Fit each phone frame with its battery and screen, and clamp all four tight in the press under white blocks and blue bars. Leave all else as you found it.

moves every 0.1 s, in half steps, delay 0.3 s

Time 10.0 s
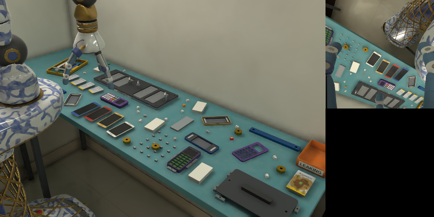C531 R445610471500600500422499562142t500418647i571541647m429541647e372514482

B516473500
B524461500
B528455500
B528454500
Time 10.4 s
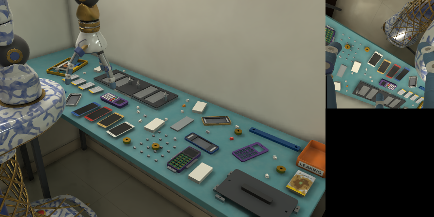C531 R451610471500600500422500562142t500418647i571541647m429541647e378514481

B524459500
B518470500
B510483500
hold
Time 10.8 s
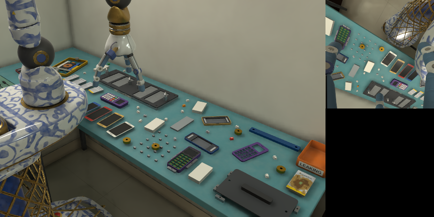C531 R471610468499600500422499562142t500418647i571541647m429541647e395514479

hold
R498500501
hold
hold
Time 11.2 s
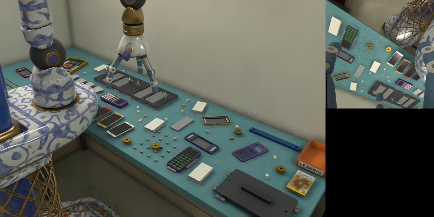C531 R478610467499600500422499562142t500418647i571541647m429541647e405514477

hold
R507506528500504500500t500503500i497499500m503499500
R514514557500510500500t500509500i493496500m507496500
R517522581500514500500t500512500i490494500m510494500
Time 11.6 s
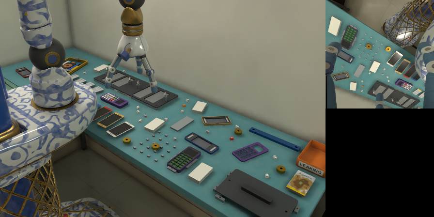C531 R478610467500600500422499562142t500418647i571541647m429541647e405514477

R516526592500516500500t500510500i491494500m509494500
R513528600502516499500t500507500i491495500m509495500
R515530601502516499500t500506500i491495500m509495500
R525534599502518499500t500505500i491495500m509495500
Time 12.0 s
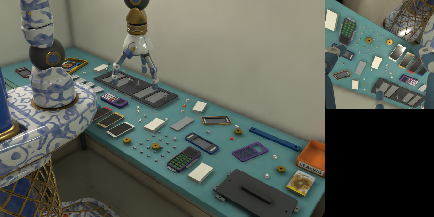C531 R481614483499600500428500569123t500430647i560535647m440535647e410513481

R538538593502518499500t500506500i491495500m509495500
R553542579502518499500t500507500i491495500m509495500
R566546564502516499500t500508500i497498500m503498500
R580550537502516499500t500508500i496498500m504498500
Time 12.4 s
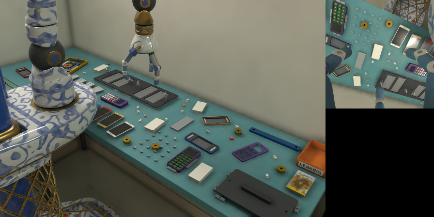C531 R486622503499600500437500578102t500438647i550529647m450529647e420514492

R589552510502518499500t500508500i497498500m503498500
R589550482502518499500t500500499i494496499m506496499
R586550461501518497500t500512498i478487495m522487495
R581550448501516497500t500501500i500500499m500500499
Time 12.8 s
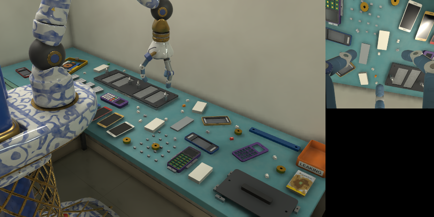C531 R502632512499600500447500585087t500448647i544526647m456526647e437521507

R577550439501516497500t500501501i506503501m494503501
R572552432501518497500t500497501
R565556431501518497500
R557564435499518498500e569560487
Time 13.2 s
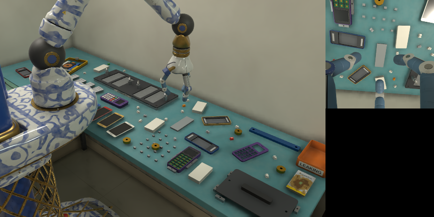C531 R519643503499600500458499591074t500452647i538522646m462522646e455532509

R552570437499516498500e564562485
R539574448499512498500e556560482
R527574460
R516564474
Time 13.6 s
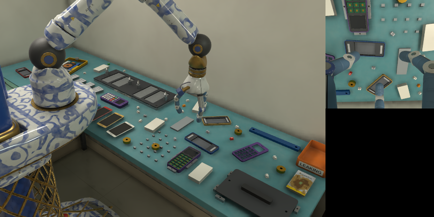C531 R530654492499600500469499595081t500451647i542524647m458524647e466541507

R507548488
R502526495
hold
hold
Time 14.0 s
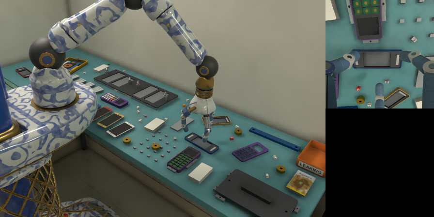C531 R536670485499600500472499596082t500451647i542524647m458524647e477554503

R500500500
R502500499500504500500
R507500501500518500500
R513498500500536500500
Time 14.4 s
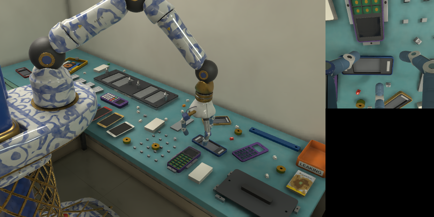C531 R536671484500600500472500596082t500451647i542524647m458524647e478555503

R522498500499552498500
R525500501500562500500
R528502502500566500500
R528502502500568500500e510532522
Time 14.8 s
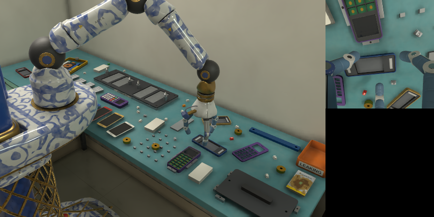C531 R538671484500600500490500600082t500451647i542524647m458524647e478556504

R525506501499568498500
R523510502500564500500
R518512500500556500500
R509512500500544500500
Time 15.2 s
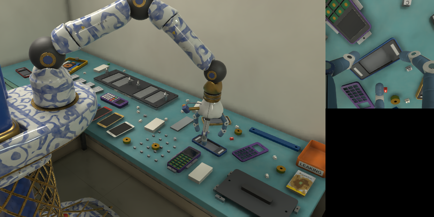C531 R544671485500600500538500592082t500451647i542524647m458524647e481562507

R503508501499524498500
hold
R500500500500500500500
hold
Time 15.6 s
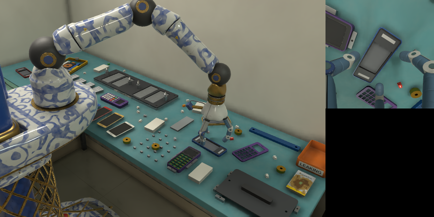C531 R547674485499600500570500572082t500451647i542524647m458524647e483568509

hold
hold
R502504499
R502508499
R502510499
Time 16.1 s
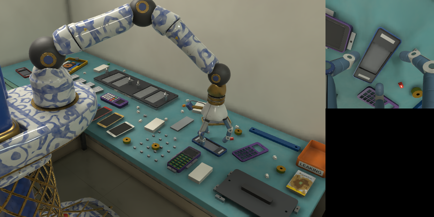C531 R547674485500600500570500571082t500451647i542524647m458524647e483568510

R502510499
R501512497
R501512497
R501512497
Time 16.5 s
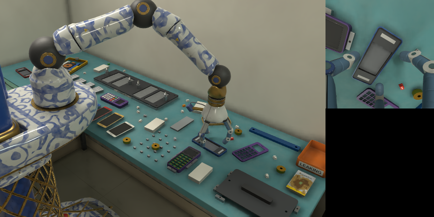C531 R547676485500600500570500571082t500451647i542524647m458524647e483569509

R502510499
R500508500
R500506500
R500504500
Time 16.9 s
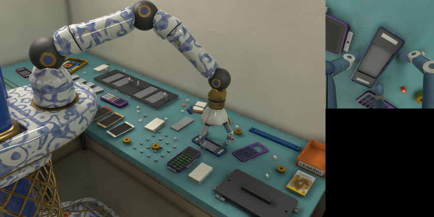C531 R547679484500600500570501571082t500451647i542524647m458524647e484571509

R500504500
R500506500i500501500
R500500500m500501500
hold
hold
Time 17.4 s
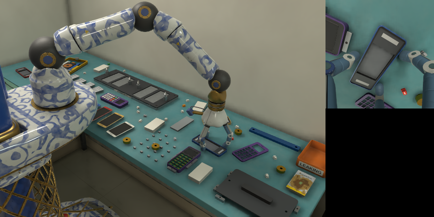C531 R547680484500600500570500571082t500451647i543524647m458524647e484572509

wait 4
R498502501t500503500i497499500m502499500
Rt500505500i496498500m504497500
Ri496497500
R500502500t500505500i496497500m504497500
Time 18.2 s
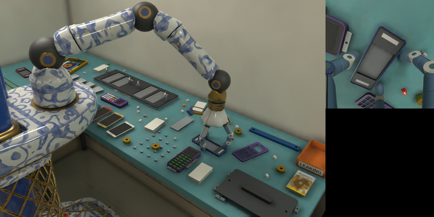C531 R547680484500600500570500571082t500451647i543525647m458524647e484572508

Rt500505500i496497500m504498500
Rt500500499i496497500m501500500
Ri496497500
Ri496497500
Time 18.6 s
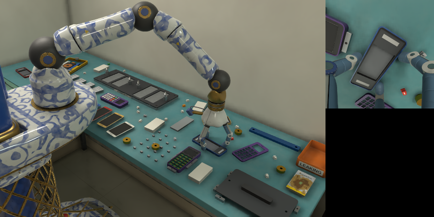C531 R547680485500600500570500571074t500456647i540523647m461523647e484572509

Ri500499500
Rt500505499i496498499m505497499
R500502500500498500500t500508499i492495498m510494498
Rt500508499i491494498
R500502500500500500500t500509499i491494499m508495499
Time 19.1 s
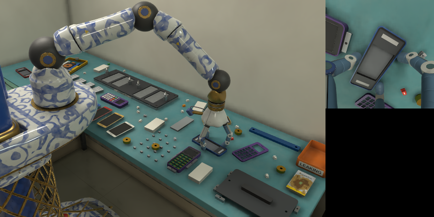C531 R547680485500600500570500571073t500455646i538522646m461523646e484572509

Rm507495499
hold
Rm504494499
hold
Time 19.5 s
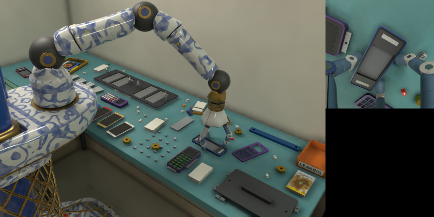C531 R547680485500600500570500572065t500456646i533521646m467521646e484572508

hold
Rt500507499i498495499m501495499
R500500500i499496500m500496500
R500494500t500506500m499496500
R500486500i499497500m501497500
R500472500
R499458498t500506499m501498500
R499444498
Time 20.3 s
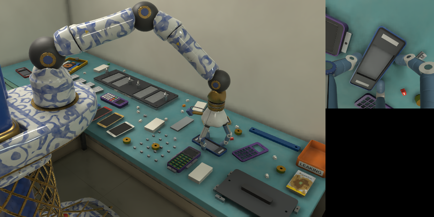C531 R547679485500600500570500572065t500456647i533521646m467521646e484571508

R495434504500494500500t500505499
R479432530500480500500
R459438558500466500500
R444458578500460500500e447440543
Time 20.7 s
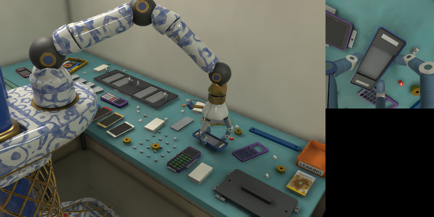C531 R547671485500600500570500572065t500456647i533521646m467521646e482566509

R438478588501458502500i499497500
R438494592499458503500
R436498593498458501500
R434500594500458500500
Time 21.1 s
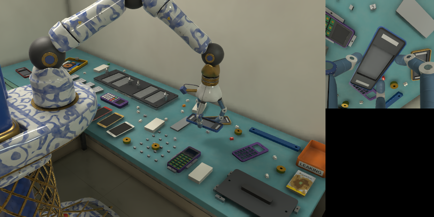C531 R538659497501600501550499587066t500456647i533521646m467521646e470551517

R435500591501458502500e454472533
R437500590501458502500e454478533
R436498593501458502500
R433498592501458502500
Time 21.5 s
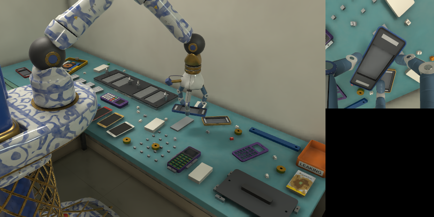C531 R524658517501600500521500598066t500456647i533521646m467521646e460543524

R435498591500458500500
R437500590500458500500
R436500593501458502500
R435500591501460502500e461498530
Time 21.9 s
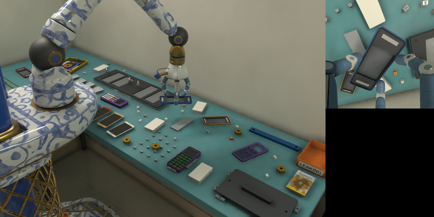C531 R512658534500600501494499600066t500456647i533521646m467521646e453540528

R436498593500458500500
R433500592500458500500
R437500590501460502500
R437508590501458502500
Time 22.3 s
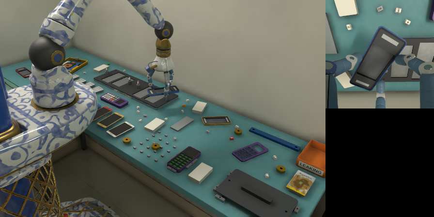C531 R496658556500600500460500592066t500456647i533521646m467521646e442538536

R440518587500460500500
R453530565500468500500
R471536541502476499500
R487524519503486501500
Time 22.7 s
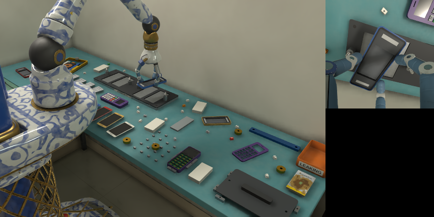C531 R484659573499600500437500577066t500456647i533521646m467521646e437539540

hold
hold
hold
hold
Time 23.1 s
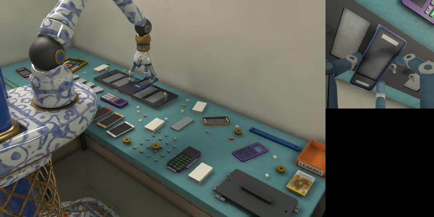C531 R477665583499600500423500564066t500456647i533521646m467521646e436544545

hold
R502514499
R502528499e503520516
R502532499498502501500e504522518
R502524499
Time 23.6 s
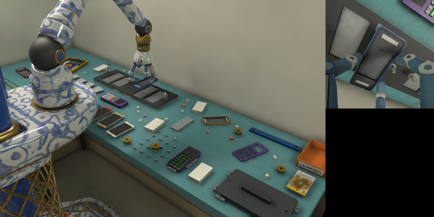C531 R477665583499600500423499564066t500456647i533521646m467521646e436543545

R502518499
R502512499
hold
hold
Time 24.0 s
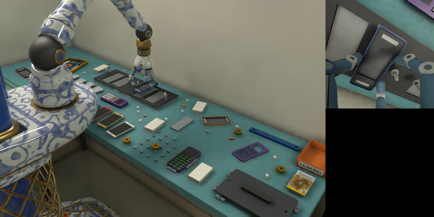C531 R478671583499600500424499565066t500456647i533521646m467521646e437547547

hold
hold
R500506500
R500510500500498500500
R500510500
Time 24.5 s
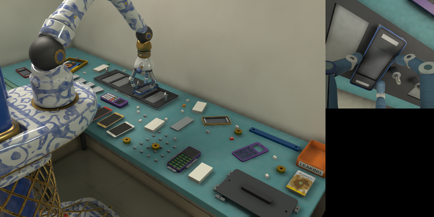C531 R478673583499600500424499565066t500456647i533521646m467521646e438548548

R500510500
R500508500
R500506500
hold
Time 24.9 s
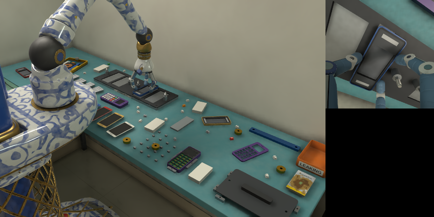C531 R478675583499600500423499564066t500456647i533521646m467521646e439550549

Ri499497499m500498499
Rt500503500i501498500m498499500
Rt500499500i505501500m495501501
Rt500497500i508502500m493502501
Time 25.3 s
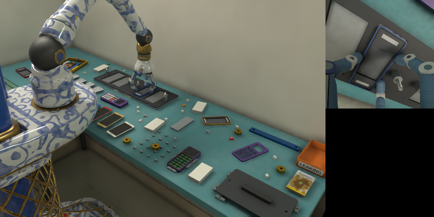C531 R478676583499600500423499564066t500456647i533521646m467521646e439550549

Ri508502500m493502500
Rt500498500i505502500
Ri502501500
hold
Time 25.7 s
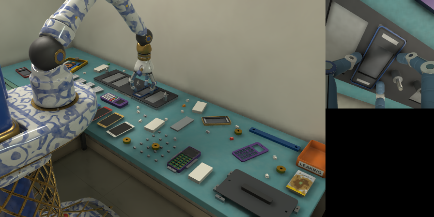C531 R478676583499600500423499564076t500454647i539523646m461523647e439550549

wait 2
R500480500
R500460500t500497500i502501500m498501500
R499444498500504500500t500496500i504502500m497502500
R505438496500514500500t500496500i503502500
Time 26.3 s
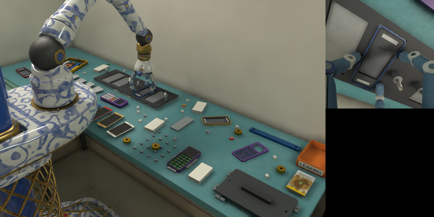C531 R478676583499600500423499564079t500453647i541524646m459524646e439550549

R522446485500536500500
R539458470500560500500
R552474460500572500500e502496495
R555484458500574500500
